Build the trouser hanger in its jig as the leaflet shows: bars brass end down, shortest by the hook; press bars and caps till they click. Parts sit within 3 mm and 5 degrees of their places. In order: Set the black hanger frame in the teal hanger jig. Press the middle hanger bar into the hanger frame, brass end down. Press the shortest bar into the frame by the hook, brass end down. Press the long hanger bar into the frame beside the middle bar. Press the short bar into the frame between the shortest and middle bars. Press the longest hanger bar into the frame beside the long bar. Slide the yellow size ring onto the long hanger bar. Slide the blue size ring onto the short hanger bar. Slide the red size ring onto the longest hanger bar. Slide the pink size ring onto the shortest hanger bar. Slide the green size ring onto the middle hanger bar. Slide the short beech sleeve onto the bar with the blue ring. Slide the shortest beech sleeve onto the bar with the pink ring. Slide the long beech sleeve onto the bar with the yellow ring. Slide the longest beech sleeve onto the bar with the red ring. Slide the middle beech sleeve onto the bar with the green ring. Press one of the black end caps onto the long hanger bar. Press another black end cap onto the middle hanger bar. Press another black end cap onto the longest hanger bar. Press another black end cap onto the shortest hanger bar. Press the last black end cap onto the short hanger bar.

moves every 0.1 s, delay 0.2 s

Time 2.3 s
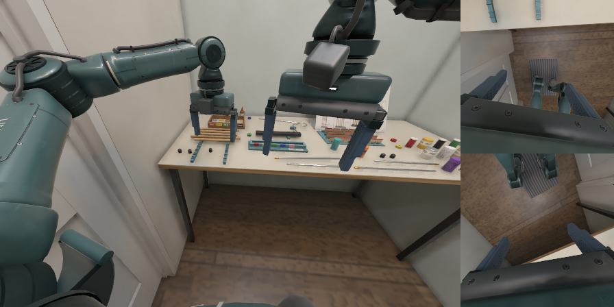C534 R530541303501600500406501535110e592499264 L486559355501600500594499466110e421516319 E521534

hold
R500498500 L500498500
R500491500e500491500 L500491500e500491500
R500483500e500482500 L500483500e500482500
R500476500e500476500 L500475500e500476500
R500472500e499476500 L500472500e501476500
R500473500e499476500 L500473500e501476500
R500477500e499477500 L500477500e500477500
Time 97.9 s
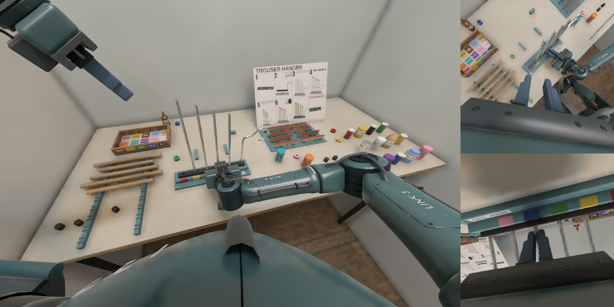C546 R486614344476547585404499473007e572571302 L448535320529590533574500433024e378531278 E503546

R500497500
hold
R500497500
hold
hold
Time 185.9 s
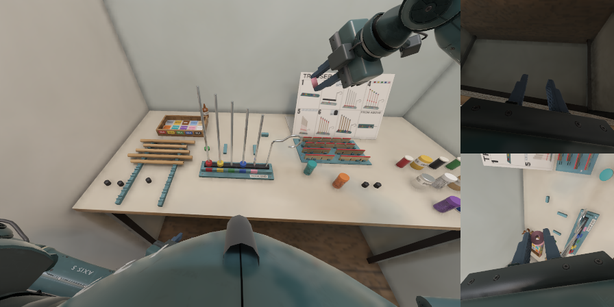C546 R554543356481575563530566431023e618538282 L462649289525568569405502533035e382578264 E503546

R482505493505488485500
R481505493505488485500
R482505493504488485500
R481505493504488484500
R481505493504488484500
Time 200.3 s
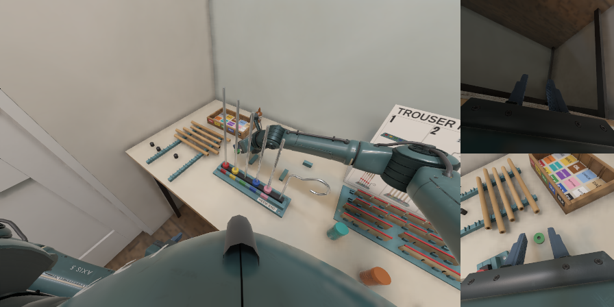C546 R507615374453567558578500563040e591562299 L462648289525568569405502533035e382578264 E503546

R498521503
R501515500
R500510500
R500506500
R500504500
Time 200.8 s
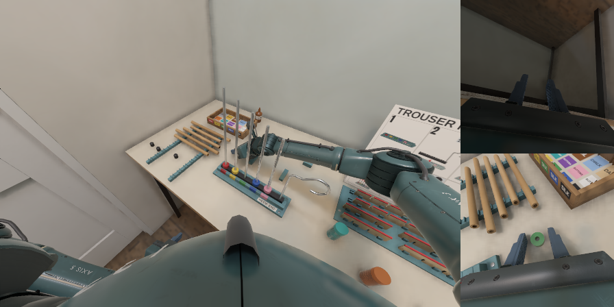C546 R504626377453567558578500563040e586567300 L462648289525568569405502533035e382578264 E503546

hold
hold
R500502500500500500460
R500501500
hold
hold
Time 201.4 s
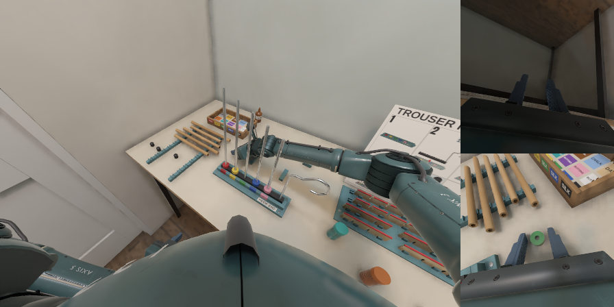C546 R504627376453566558578500563035e586568299 L462648289525568569405502533035e382578264 E503546

hold
R500498500
R501484501499502500500
R505466503500505500500
R513455505500510499500
R521454507500514499500
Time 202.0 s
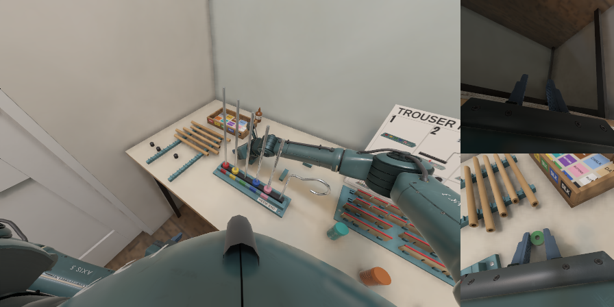C546 R505625376454567558578500562024e587567299 L462648289525568569405502533035e382578264 E503546

R525454509500517500500
R526455509500518500500
R527455509500518500500
R527456508500518500500
R528456508500518500500
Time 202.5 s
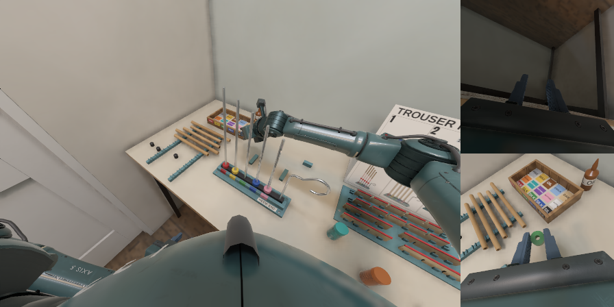C546 R515601380470567568591500541024e592558300 L462648289525568569405502533035e382578264 E503546

R528456508500518500500
R528456508500518500500
R527456508500518500500
R525459507500517500500
R521465506500514500500
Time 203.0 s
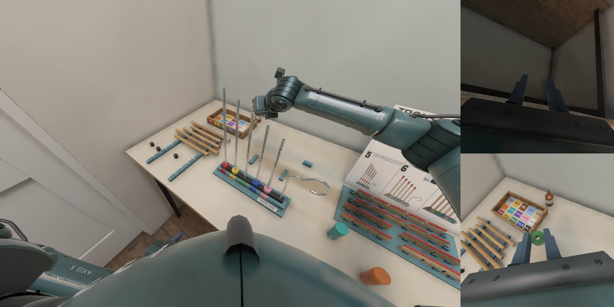C546 R529578385492567574600500510024e594547301 L462648289525568569405502533035e382578264 E503546

R514479503500509499500
R505492501
hold
hold
hold
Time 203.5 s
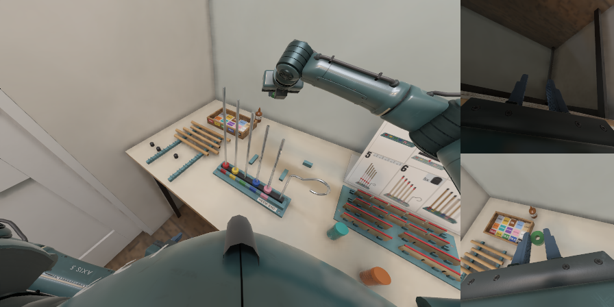C546 R538564387508567574599500490024e593540302 L462648289525568569405502533035e382578264 E503546

B493496500
B480489500
B466481500
B456474500
B450471500
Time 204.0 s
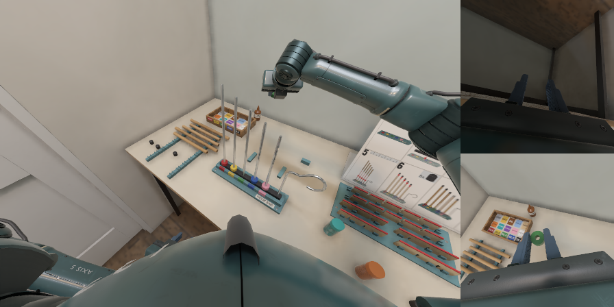C546 R538564387508567574599499490024e592540303 L462648288525568569406502533035e381578265 E503546

B449470500
B453472500
B461477501
B472484501
B485492500
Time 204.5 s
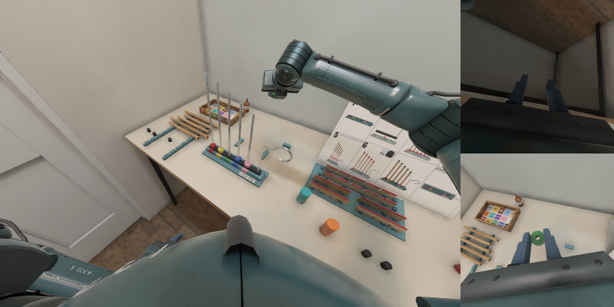C546 R538564387508566574599500490024e591540304 L462648289525568569405502533035e380578266 E503546

hold
hold
hold
hold
hold
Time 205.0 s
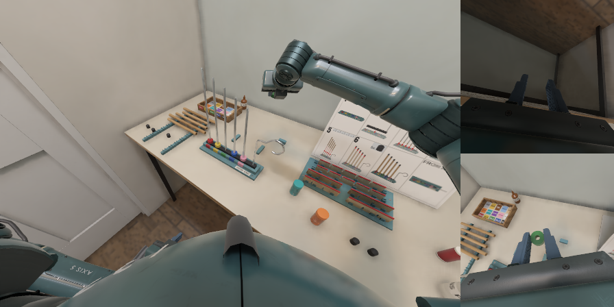C546 R538564387508567574599500490024e593540302 L462648289525568569405502533035e382578264 E503546

hold
R487488494500503500500
R475475488500506500500
R465467484500508500500
R463467483500508500500
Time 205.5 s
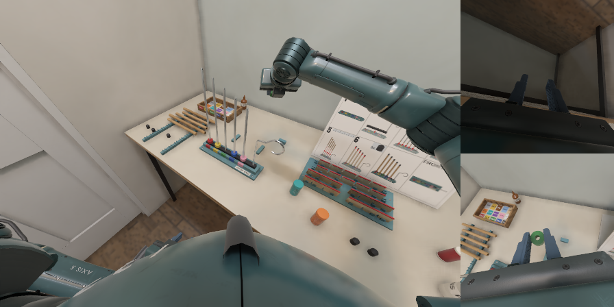C546 R536563386509567574599500488024e591539302 L462648289525568569405502533035e382578264 E503546

R461468481500508500500
R460471481500508500500
R458475480500509500500
R456480479500509500500
R453488478500509500500
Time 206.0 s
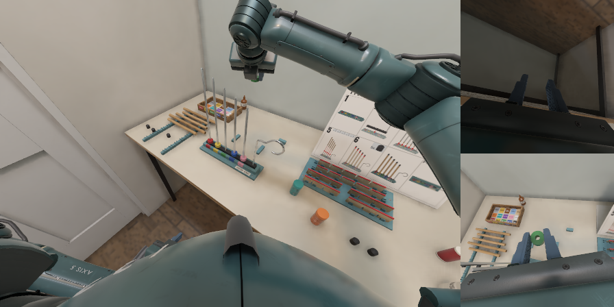C546 R515545376520566572596500473024e573529308 L462648289525568569405502533035e382578264 E503546

R454497479500508500500
R464506483500506500500
R477512489500504500500e476498498
R487513494500503500500e487497498
R492508496e493495498
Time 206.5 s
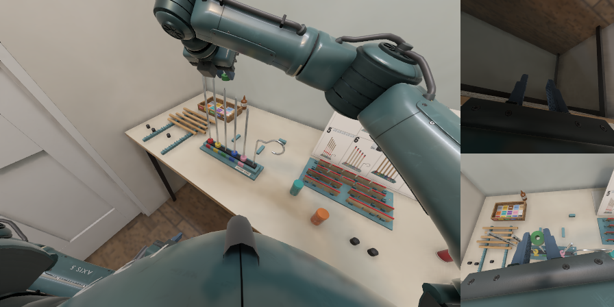C546 R494542366530567568592500460024e549524308 L462648289525568569405502533035e382578264 E503546

R495505497e497497499
hold
hold
hold
hold
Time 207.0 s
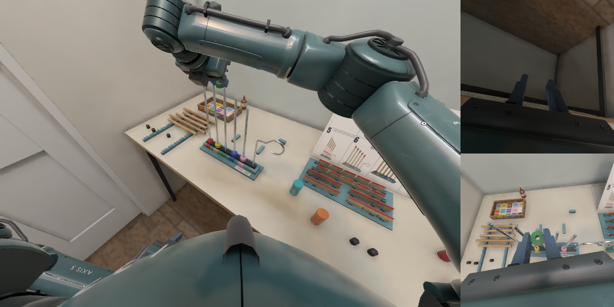C546 R491546364531566568591500458024e545523307 L462648289525568569405502533035e382578264 E503546

hold
R500500500500501500500
R501501503
R503503509
R506504514
R507504515
R505504511
R503505505
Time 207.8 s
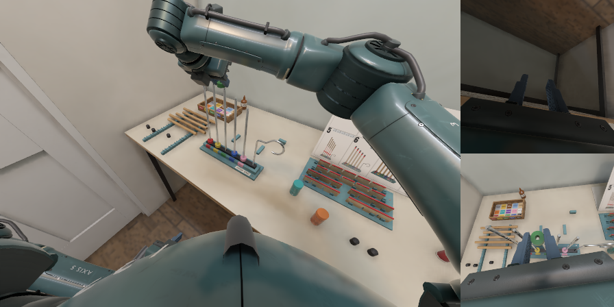C546 R492547367532567568590500457024e545523307 L462648289525568569405502533035e382578264 E503546

R501507502
R500509500
R500508500
R500504500
R500501500
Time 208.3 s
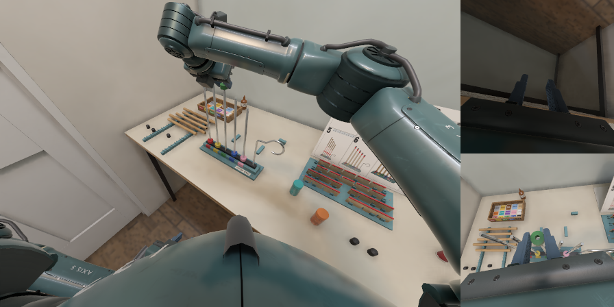C546 R494550370532566568591500458024e546525308 L462648289525568569405502533035e382578264 E503546

hold
hold
R500514500
R500530500
R500543500
R500548500
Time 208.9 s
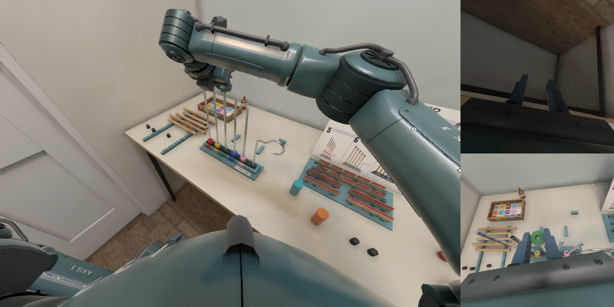C546 R494553370532566568591500458024e546527308 L462648289525568569405502533035e382578264 E503546

R500551500
R500551500
R500550500
R500551499
R500551500
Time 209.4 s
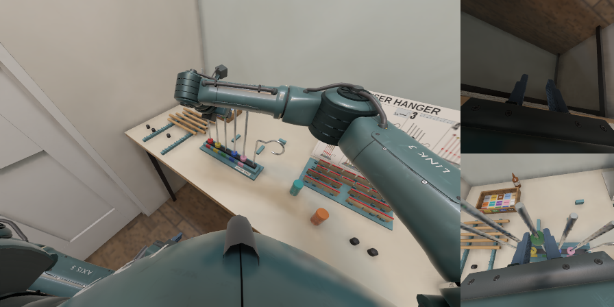C546 R494577370532566568591500458024e548540309 L462648289525568569405502533035e382578264 E503546

R500551500e496523497
R500551500
R500549499
R499539499
R499527500
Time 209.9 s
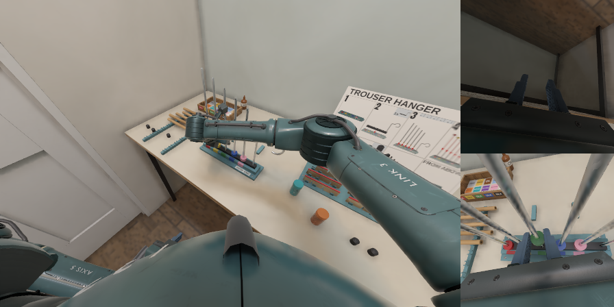C546 R494604370532566568591500458024e546553308 L462648289525568569405502533035e382578264 E503546

R500516500
R501509500
R500504500
hold
hold
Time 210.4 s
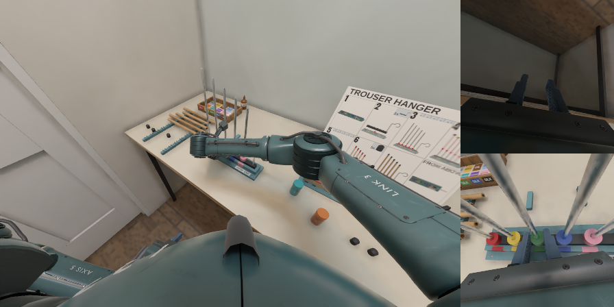C546 R493617370531566568591500458024e544560306 L462648289525568569405502533035e382578264 E503546

R500503500499500500511 L501488512499495499485
L501475524498489499500
R500503500 L501467532497485498500
R500501497 L501466533497485498500
R495492485 L501465534497484498500
